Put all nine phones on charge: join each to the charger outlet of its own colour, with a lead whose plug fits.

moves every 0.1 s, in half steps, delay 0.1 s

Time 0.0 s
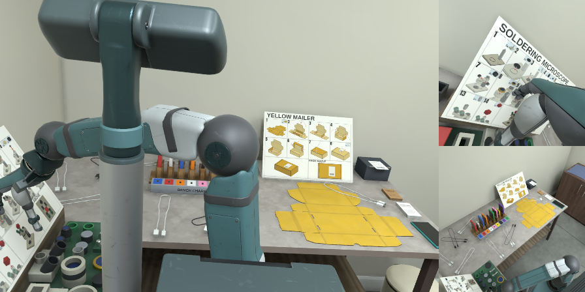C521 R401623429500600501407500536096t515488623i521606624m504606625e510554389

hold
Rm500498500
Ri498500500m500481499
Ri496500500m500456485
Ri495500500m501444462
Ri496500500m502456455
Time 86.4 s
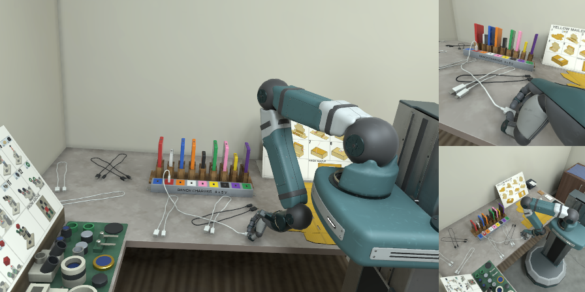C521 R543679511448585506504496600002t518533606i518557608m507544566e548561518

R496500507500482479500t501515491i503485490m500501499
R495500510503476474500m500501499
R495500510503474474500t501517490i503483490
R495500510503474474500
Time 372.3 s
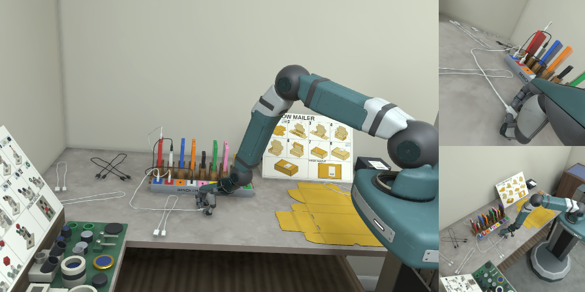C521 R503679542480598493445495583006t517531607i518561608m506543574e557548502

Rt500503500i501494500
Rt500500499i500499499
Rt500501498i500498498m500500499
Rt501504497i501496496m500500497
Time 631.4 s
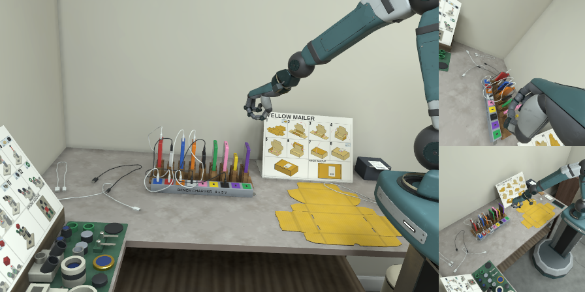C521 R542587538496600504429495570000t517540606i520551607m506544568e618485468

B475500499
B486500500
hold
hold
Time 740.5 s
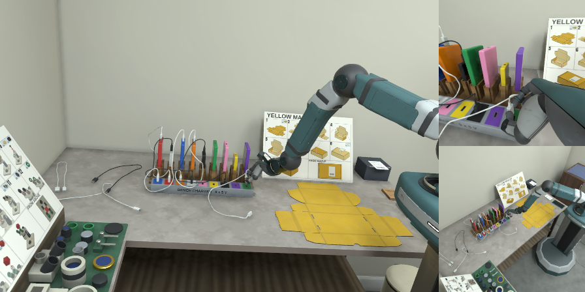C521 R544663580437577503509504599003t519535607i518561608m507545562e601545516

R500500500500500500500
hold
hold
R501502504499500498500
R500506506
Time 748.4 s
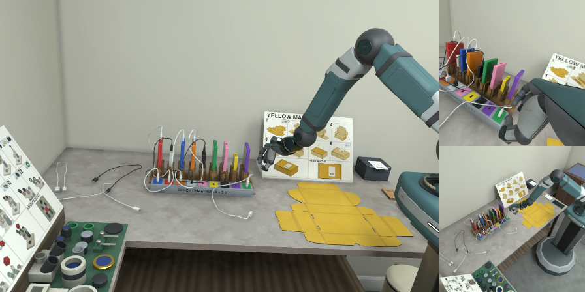C521 R554642569459591499484494599014t517526607i517567607m507544574e608520507

R498530478509478483500
R497532476511474480500
R498532478511474482500
R498532478511474482500
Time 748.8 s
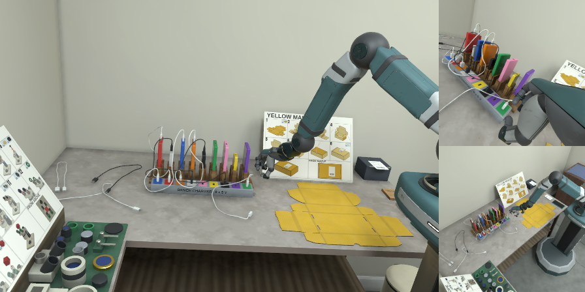C521 R554648564472596500467490594016t517525606i517569607m507544574e605522507

R497534476511474482500
R497532476511474482500
R499534475509474483500
R497532476509474483500
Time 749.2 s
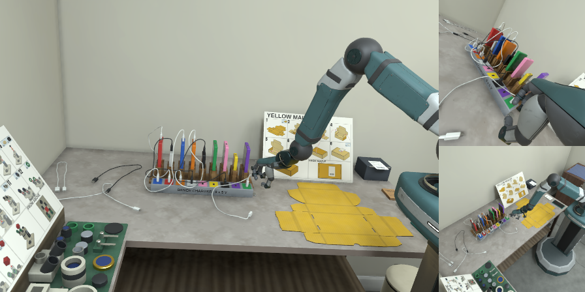C521 R554656559485599504448488584016t517525606i517569607m507544574e602526508

R497532476511474482500
R499534475512474484500
R499534475510474485500
R499532475509474483500
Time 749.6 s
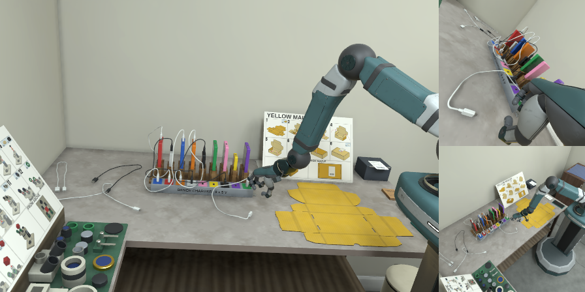C521 R554663554497599511431490571016t517525606i517569607m507544574e599530508

R499532475512474484500
R501534475512474484500
R501526481509480487500
hold
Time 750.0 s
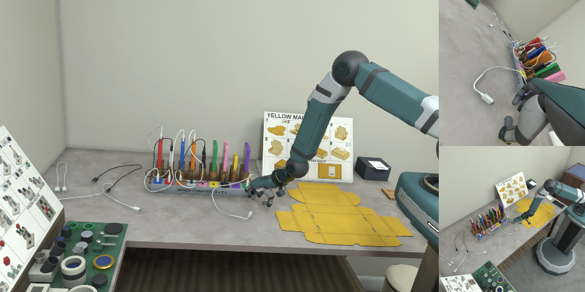C521 R555670549506598519417494555016t517525606i517569607m507544574e595535507

hold
R500498500500500500500
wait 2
Rt501505500i500495500
R500500500
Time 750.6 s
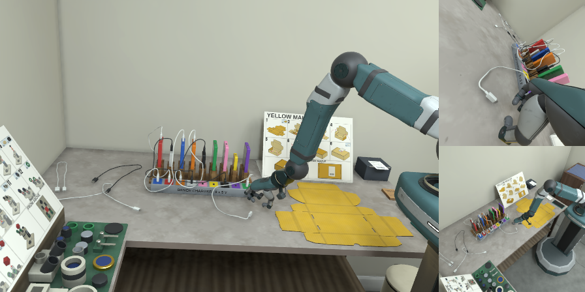C521 R555671549507598520416495554016t517525606i517569607m507544574e595536507

hold
Ri500495500
Rt500501500i501495500
Rt500497500i500499500
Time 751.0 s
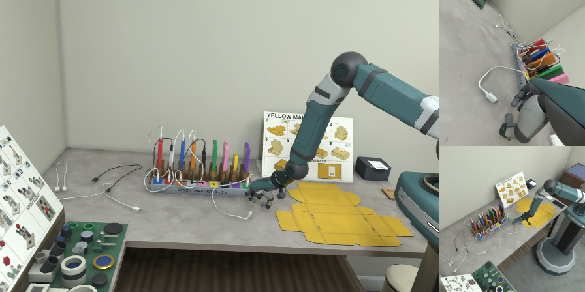C521 R555671549507598520416495554008t518530607i518563608m507544574e595536507

Rt500503498i501496498m500500499
Rt500503500i500499500m499500500
Rt500504500
Rt500501500i500499500m500500501
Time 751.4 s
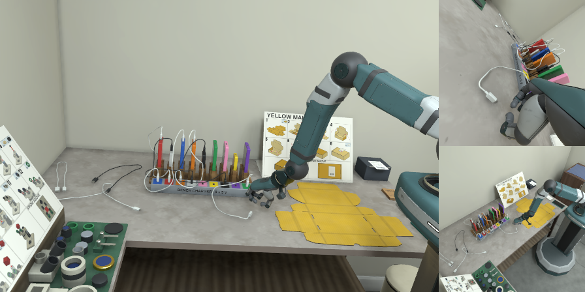C521 R555671549507598520416495554004t518532606i518560607m506544573e595536507

Rt501507496i502492496m500500498
Rt500502499i500497499m500499500
R488502495499496496500t501508497i501493497m500500498
R467506487497486490500t500498503i499505503m500500502
R455508482496482487500
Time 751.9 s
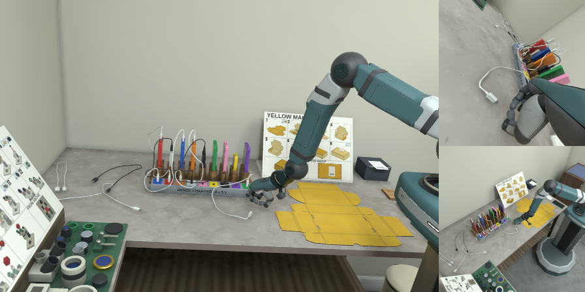C521 R554671549508598520415496553000t518537604i519555605m506543573e594536507

R455508480496482487500t499496502m500500502
R461506482497484488500i499502501
R468504484497486490500
R478510488498490494500
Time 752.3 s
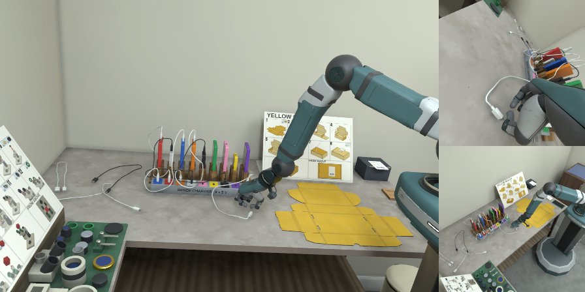C521 R545673545515597519409506541001t518535606i519560608m506544574e590538503

R488522493
R503522495500500500500
R517512493
R526504488
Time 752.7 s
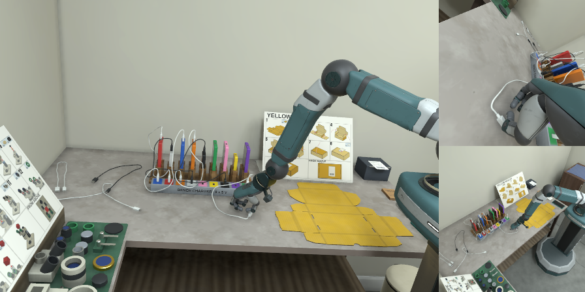C521 R542677543517597519408509537002t518535606i518560608m506544575e588541503

R527502486500502500500t500499501
R524504489501502502500
R521506492501504504500
R519506492501504504500
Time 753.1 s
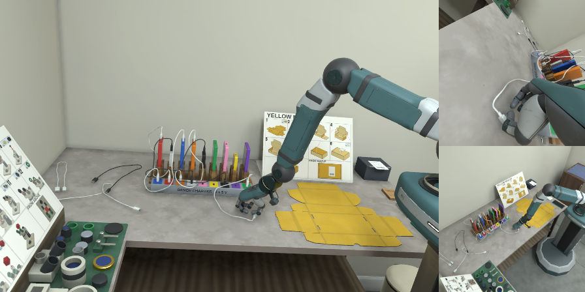C521 R548677541516597519408508538001t517536605i518560608m506544575e589540503

R518508491502504506500t501497503
R516508491505506509500t501496503
R518508491505506511500t501495504
R515510494505506509500t501491504i500502500
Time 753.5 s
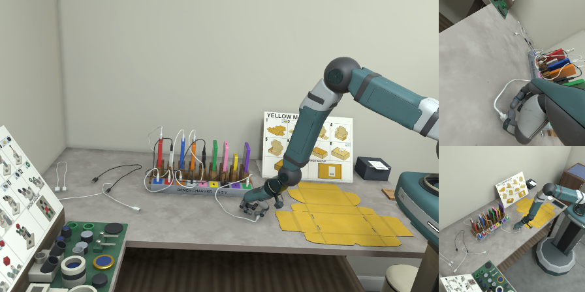C521 R551677539512597521409502542000t517538604i518560608m506544575e590540504

R509512495503504510500t501490505
R505512496502504506500t501488505
R505512496t502488506
R504514499t502488506
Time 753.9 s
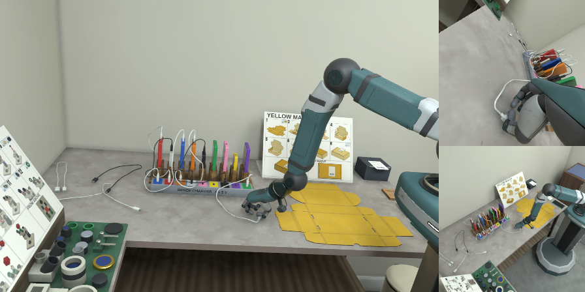C521 R552677539506597523411495545001t517536604i518561608m506544575e590540504

R505514496500500500500
Rt502488507
Rt502488507
Rt501496504i501495500
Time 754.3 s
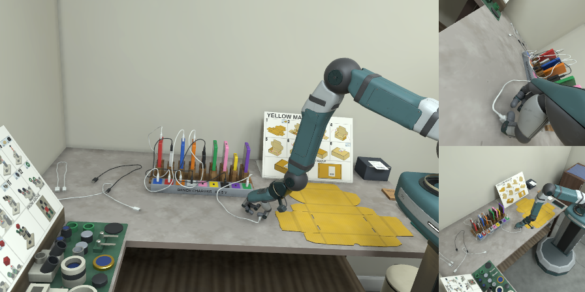C521 R552677539506597523411495545003t517534604i518562608m506544575e590540504

Rt500498503i500495500
Rt500499502i500495500
Rt501499503i500495500
Rt501500504i501495500
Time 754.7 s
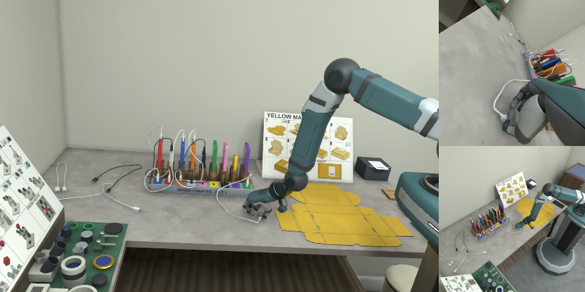C521 R552677539506597523411495545000t517537603i518557608m506543574e590540504

Rt501500504i501495500
Rt501500504
R501512502t501500503i500498499
Rt501500503
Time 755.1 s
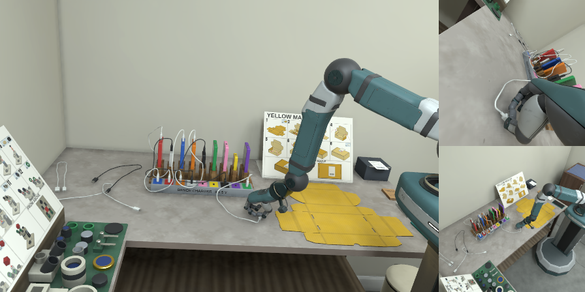C521 R552677538506597523411495545000t516540603i519552609m506543574e590540504

Rt501500503
Rt501500503
Rt501500503
Rt501501503
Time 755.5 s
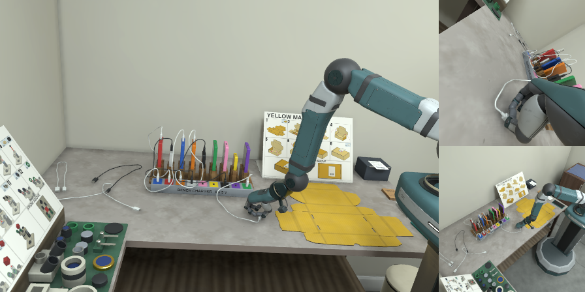C521 R552677539506597523411495545000t516541603i519553608m506543574e590540504

R498502501
hold
Rt501498502
Rt501499501i501496498m500500498
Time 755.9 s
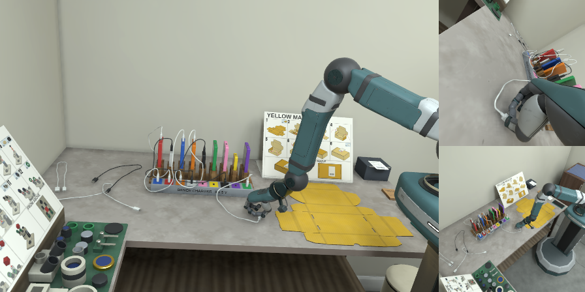C521 R552677539506597523411495545000t517542605i519553609m506543574e590540504

R500500500m500500497
Rm500500497
Rt501500500m500500497
Rm500500497
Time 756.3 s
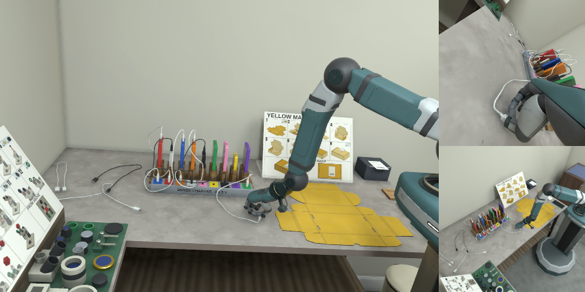C521 R552677539506597523411495545000t517541605i519552608m506544572e590540504

Rm500500497
R500504500t501499500i500499498m500500499
R502512499t500495501i499504499m500500502
R502514501t500490502i498511500m500499504
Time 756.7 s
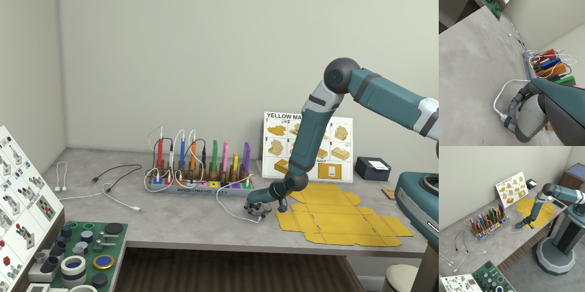C521 R552677539506597523411495545000t517541605i519552608m506544569e590540504

Rt501488504i499512500
Rt501486506i499509500m500500502
Rt501486506m500501502
Rt502487506
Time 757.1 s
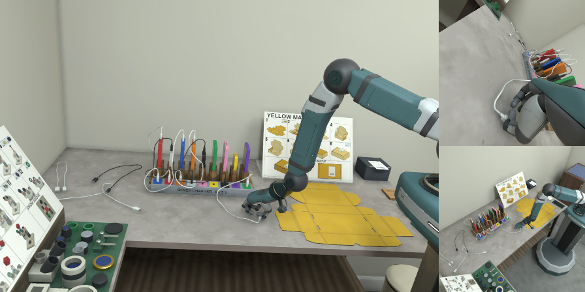C521 R552677539506597523411495545001t517536602i518563608m506543573e590541504

Rt502487505
R503508497t503489505
R503500497t503490505
R503486497
